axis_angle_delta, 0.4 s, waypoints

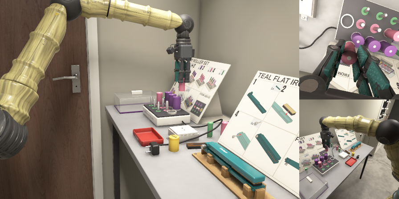R 627 -714 1052, 0 0 -100, 88 47 0, 27. Camera -579 -791 1240, 96 18 -23, 18 -98 1

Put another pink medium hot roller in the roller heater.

position: 3.7 8.2 -1.8; rotation: 0.99 0.09 0.10 0.3; gripper: 0.0
